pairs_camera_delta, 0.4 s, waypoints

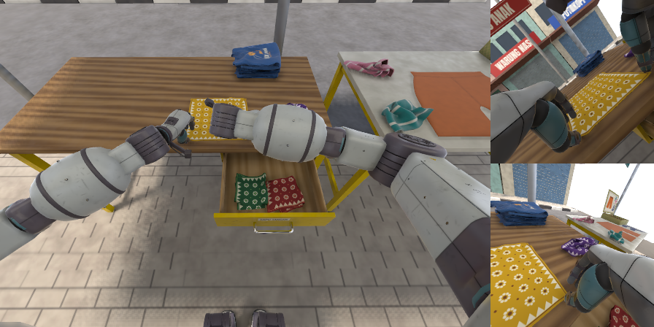R 14 -120 759, -9 31 95, 84 -50 24, 18, tips 21 38 153, 30 77 154, 6 77 154. L -225 -121 754, -3 17 99, -17 97 -17, 30, tips 21 -33 153, 30 -84 155, 6 -83 154. Base. Head 0 56. Camera 1406, 0 -56 -83

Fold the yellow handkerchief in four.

R: position x=+6 y=-14 z=-26 rotation rx=-0.2 ry=+0.1 rz=+0.0 grip=+12 thumb thumb_x=+0 thumb_y=-6 thumb_z=+0 index index_x=+0 index_y=+6 index_z=+0 middle middle_x=+0 middle_y=+6 middle_z=+0 | L: position x=-1 y=-7 z=-24 rotation rx=-0.1 ry=+0.0 rz=+0.0 grip=+3 thumb thumb_x=+0 thumb_y=+1 thumb_z=+0 index index_x=+0 index_y=+0 index_z=+0 middle middle_x=+0 middle_y=-2 middle_z=+0 | base forward=+0 left=+0 turn_left=+0.0 | head pan=+0.0 tilt=-0.1
